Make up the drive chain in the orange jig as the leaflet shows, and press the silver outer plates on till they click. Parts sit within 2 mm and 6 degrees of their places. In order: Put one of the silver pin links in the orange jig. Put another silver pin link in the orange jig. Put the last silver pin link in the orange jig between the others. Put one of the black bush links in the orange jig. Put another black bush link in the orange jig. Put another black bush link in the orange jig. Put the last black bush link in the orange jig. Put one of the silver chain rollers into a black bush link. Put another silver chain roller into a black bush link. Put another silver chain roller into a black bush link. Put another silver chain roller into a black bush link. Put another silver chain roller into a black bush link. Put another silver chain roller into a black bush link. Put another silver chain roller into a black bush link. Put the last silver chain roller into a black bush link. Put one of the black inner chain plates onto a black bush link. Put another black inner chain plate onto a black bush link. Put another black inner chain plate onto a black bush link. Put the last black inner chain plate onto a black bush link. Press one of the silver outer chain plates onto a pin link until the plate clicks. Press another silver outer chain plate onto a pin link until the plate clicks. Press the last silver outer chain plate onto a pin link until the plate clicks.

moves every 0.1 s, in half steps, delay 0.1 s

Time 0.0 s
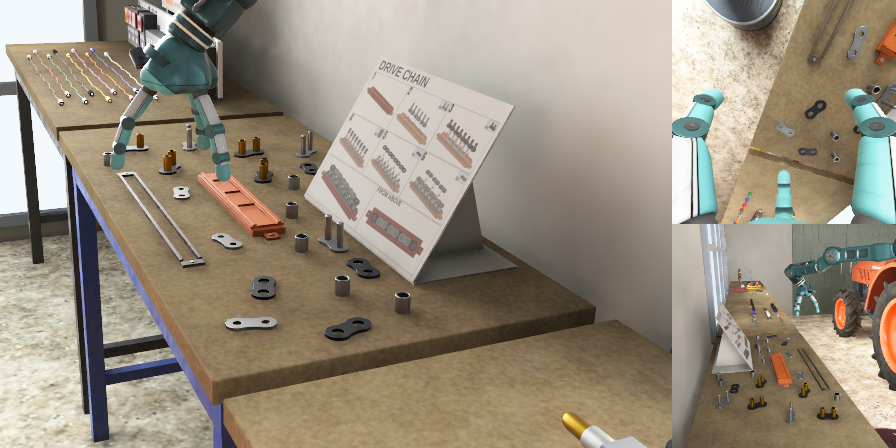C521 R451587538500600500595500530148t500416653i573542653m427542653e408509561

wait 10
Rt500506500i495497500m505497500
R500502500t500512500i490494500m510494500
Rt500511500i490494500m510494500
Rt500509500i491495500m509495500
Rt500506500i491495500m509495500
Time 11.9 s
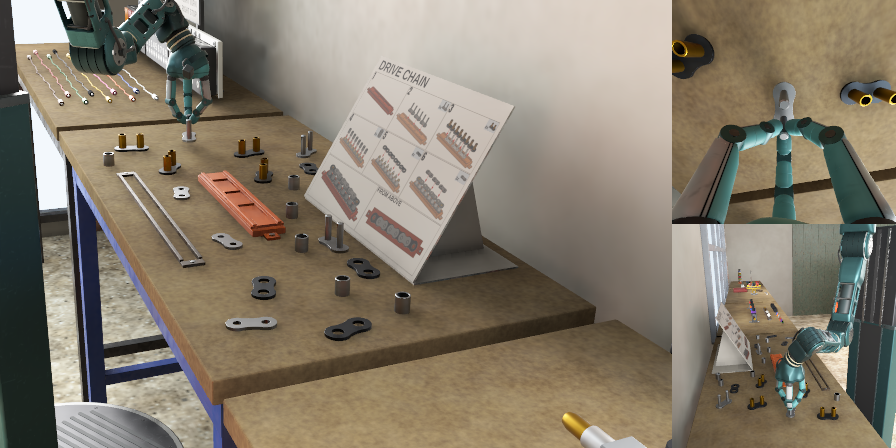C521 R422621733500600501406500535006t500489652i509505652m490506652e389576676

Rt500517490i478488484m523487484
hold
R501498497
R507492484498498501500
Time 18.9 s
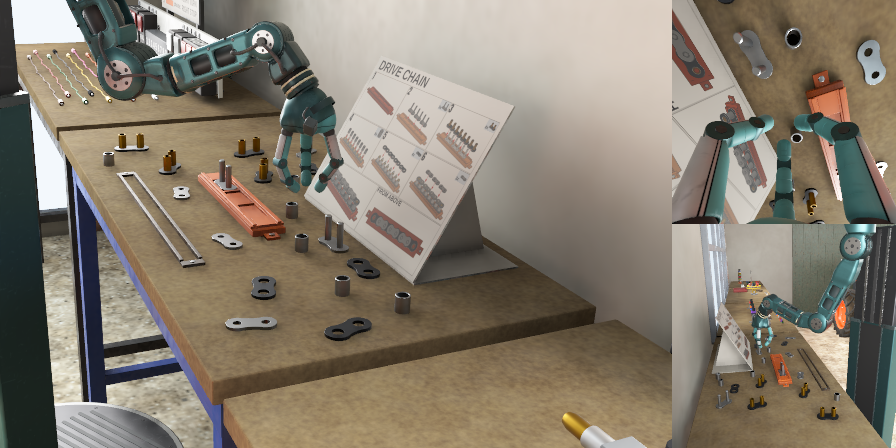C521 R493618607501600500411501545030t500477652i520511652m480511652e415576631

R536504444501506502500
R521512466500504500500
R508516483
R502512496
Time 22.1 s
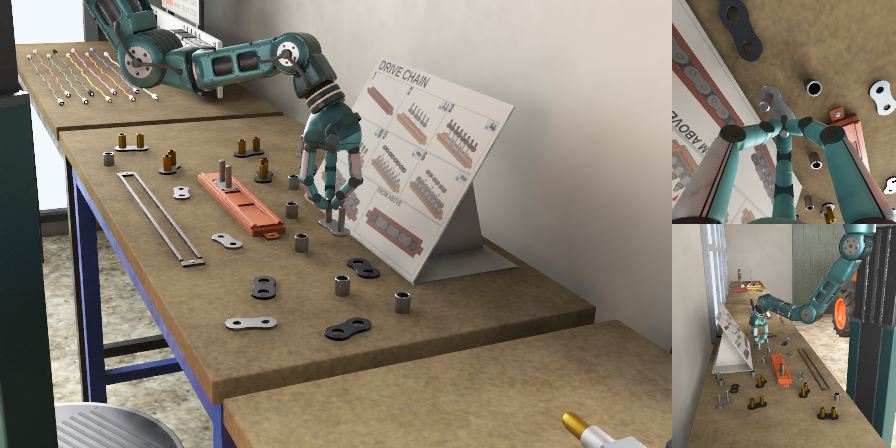C521 R502619593500600500413500550005t500489652i510506652m492505651e425570624

R478474518498502497500i478486484m520488485
R461470532499504494500i478485484
R444472542499506494500i478485484
R428476554496508493500i478485484
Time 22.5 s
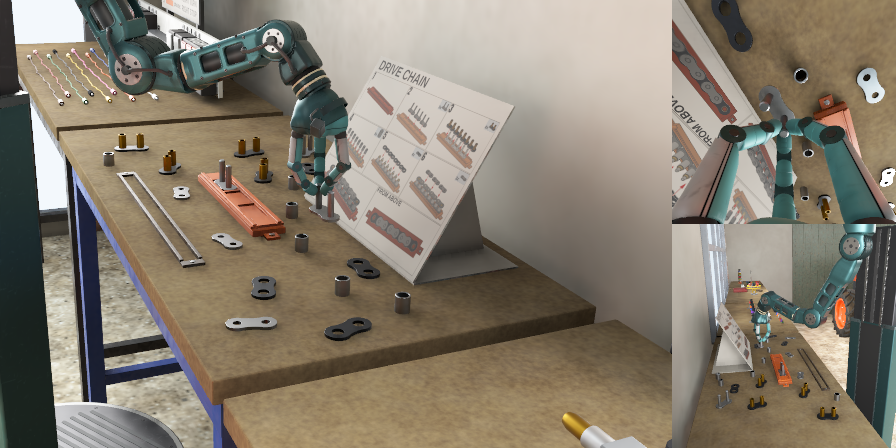C521 R495614598503600499415503552005t500489652i510506652m492505651e420574627

R420478564496508493500i478485484
R416484566497510492500i478485484
R415488565496510490500i478485484
R415496565497510492500i478485484
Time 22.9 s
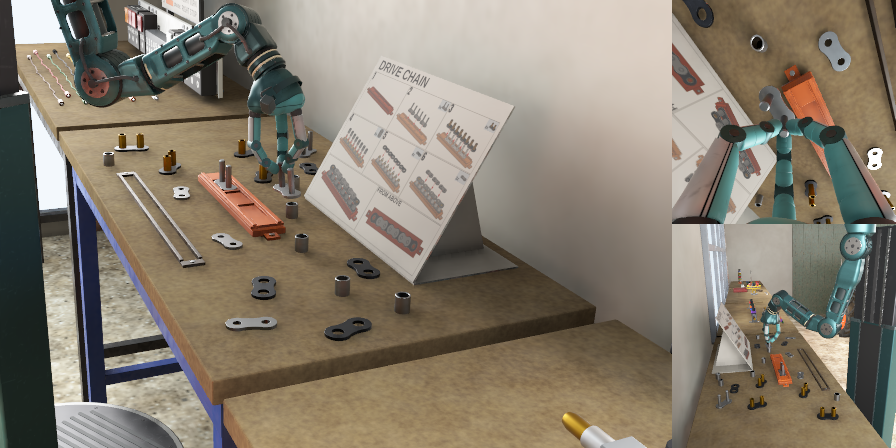C521 R478610612510599495419511557005t500489652i510506652m492505651e402581636

R424506559497508492500i478485484
R453532539i478485484
R482554513i478485484
R498552501i478485483
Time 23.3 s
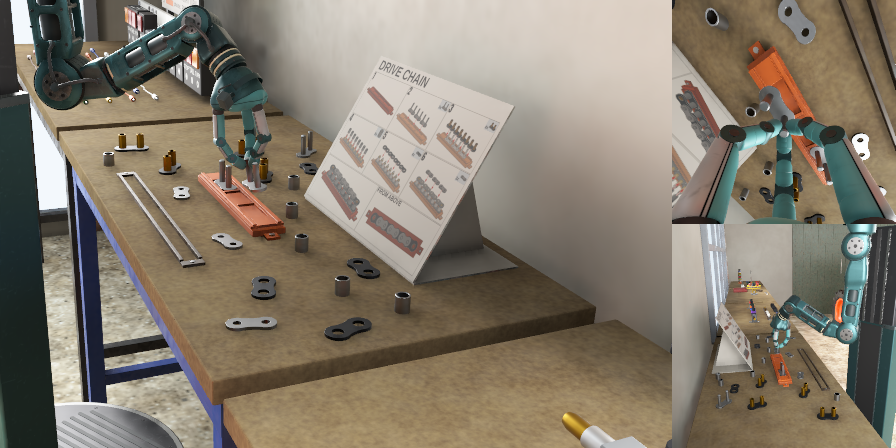C521 R465614622514599493422516561005t500489652i510506652m492505651e383584641

R502536499i478485483
R500518500i478484484
R498506501i479484484
Ri479484484
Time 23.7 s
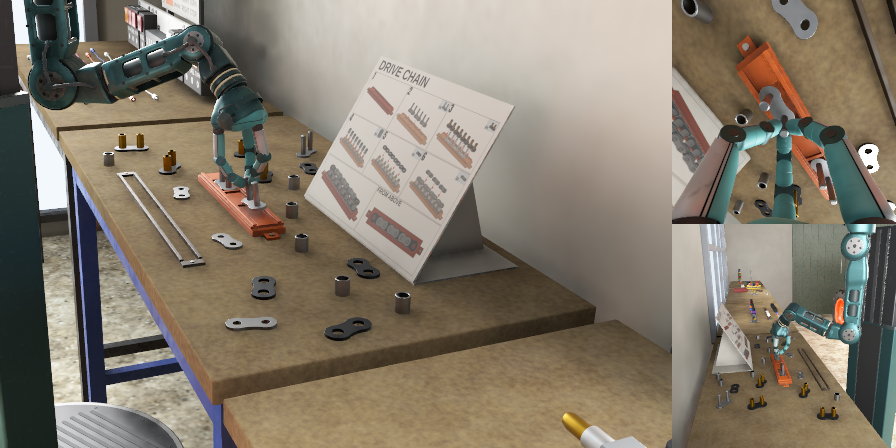C521 R465621622514599493422515561005t500488652i510506652m492505651e380585641

Rt501519489i479484484
Rt501519489i479484484
R500506500t501519489i479484484
R501512502500502500500t501519489i479484484
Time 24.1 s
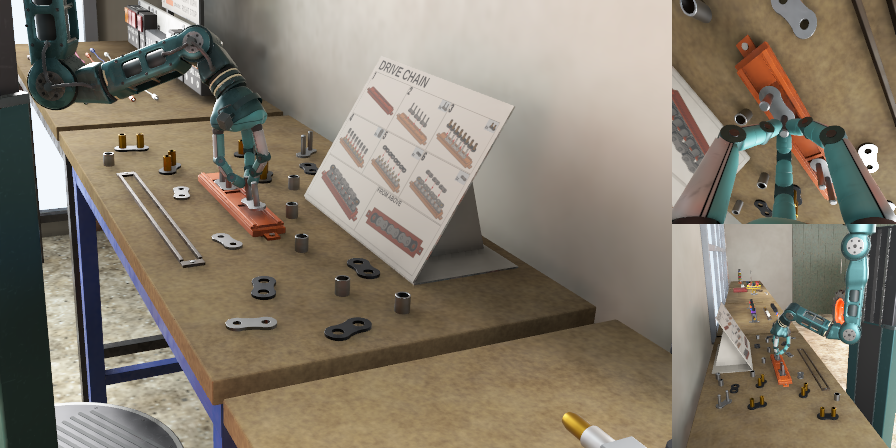C521 R465621622514599493422515561005t500489652i510506652m492505651e380585641

R499512503t501519489i479484484
R498508501499500498500t501519489i479484484
R497504499t501519489i479484484
R496502500t501519489i479484484
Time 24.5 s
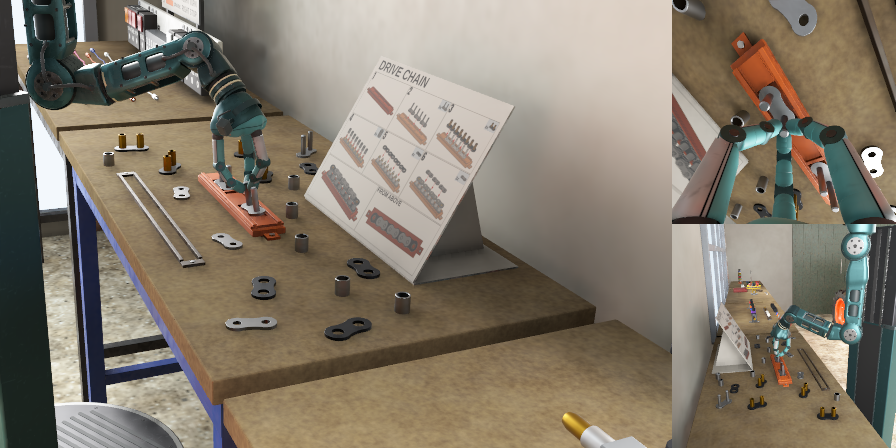C521 R465624622514599493422516561005t500489652i510506652m492504651e379585641

R494500501t501519489i479484484m519488486
R494500501t501519489i479483484m519488486
R498500501500498507500t501519489i479483484m519488486
R503502501498496515500t501519489i479483484m519488486
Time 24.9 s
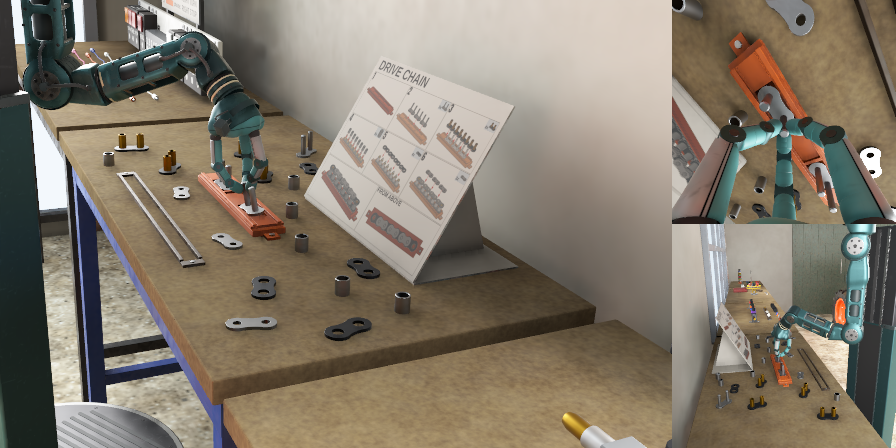C521 R464624622514599493422516561005t500489652i510506652m492505651e378585641

R507502500499502517500t501519489i479483484m519488486
R508502502500506514500t501519489i479483484m519488486
R506502501499502510500t501519489i479483484m519488486
R503502501499496506500t501519489i479483484m519488486
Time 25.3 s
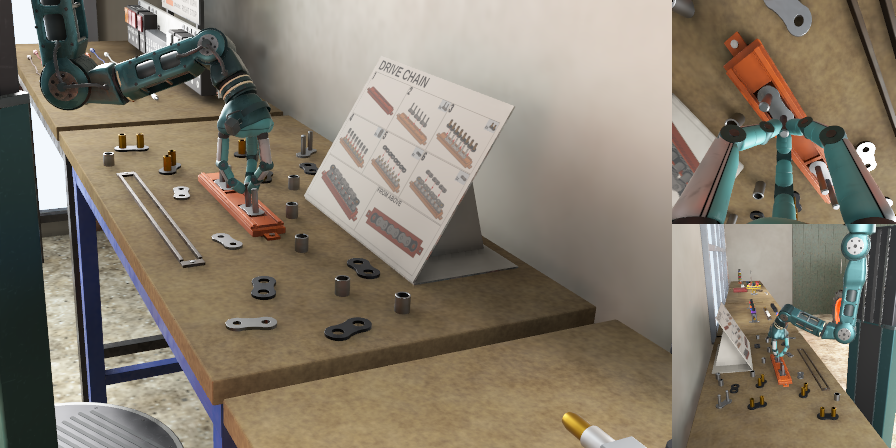C521 R465624623503600492422507562005t500489652i510506652m492505651e385584641

Rt501519489i479483484m519488486
R502502499500500500500t501519489i479483483m519488486
R502502499500502500500t501519489i479483483m519488486
Rt501519488i479483483m519488486
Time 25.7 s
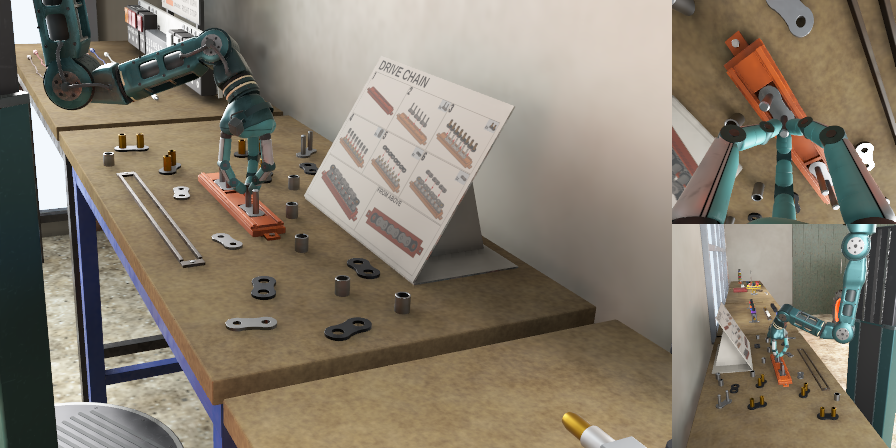C521 R466624622501600492421506561005t500489652i510506652m492505651e387584640

Rt501519489i479483484
Rt501519489i479483484
Rt501514492i484487488m514491490
R500500500t500505498i494495497m505497497
Rt500499500i501500500m499500500
R500498500t500499500
R500496500t500499500i501501500m499501500
R500482500t500498499i502501499m498501499
